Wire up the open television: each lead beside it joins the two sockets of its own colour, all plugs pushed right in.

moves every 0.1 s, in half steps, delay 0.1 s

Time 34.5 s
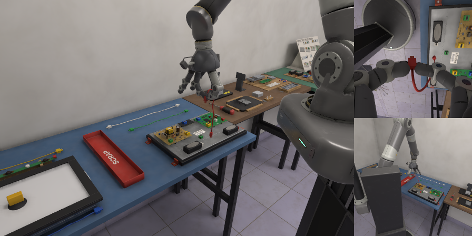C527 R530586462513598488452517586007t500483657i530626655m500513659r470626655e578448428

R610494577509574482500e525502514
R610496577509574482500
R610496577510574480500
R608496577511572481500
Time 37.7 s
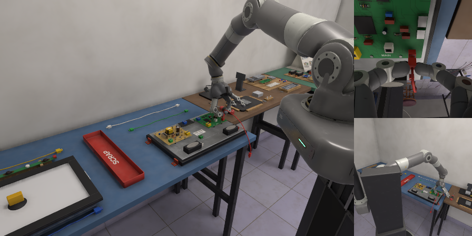C527 R562642537524595480577494564007t500483657i530626655m500513659r470626655e569514477

R501508498
R498508499
R496508500
R497508501
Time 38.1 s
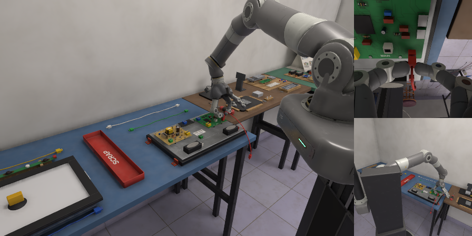C527 R562642536524595480577494564006t500483657i530626655m500512659r470626655e569514477

R499508502
R500510500
R501512498
hold
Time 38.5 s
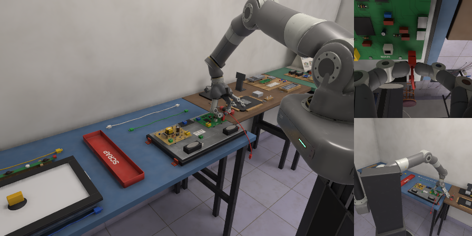C527 R562643537524595481577494564006t500483657i530626655m500513659r470626655e569515477

R501512498
hold
hold
R501514498
R501518498
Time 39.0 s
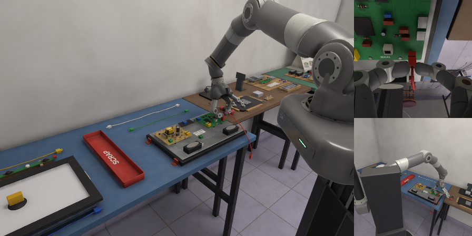C527 R562643537524595481577494564007t500483657i530626655m500513659r470626655e569515477

hold
R501520498
R501524498
hold
